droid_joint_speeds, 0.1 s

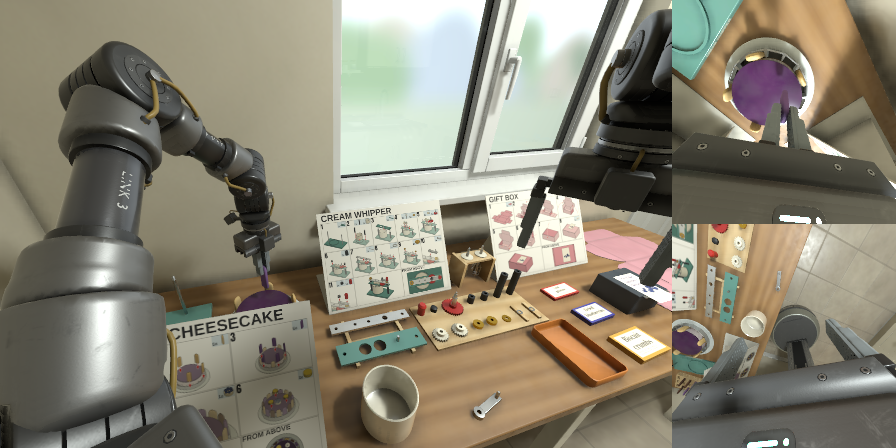R joints 151 -13 -144 73 -28 74 -170, 527 1 1168, 0 0 -100, 0 -100 0, 110. L joints -32 137 -11 100 -33 31 -142, 436 582 910, -1 0 -100, 100 3 -1, 11. Torso joints 634. Base. Camera 120 59 1358, 67 57 -47, 64 -77 0

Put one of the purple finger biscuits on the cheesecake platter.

[0.00, 0.00, 0.01, 0.02, 0.00, -0.02, 0.01, 0.00, -0.41, 0.00, 0.61, -0.20, -0.28, -0.09, -0.07, 0.91, 0.004, 0.000, 0.000, 0.00]
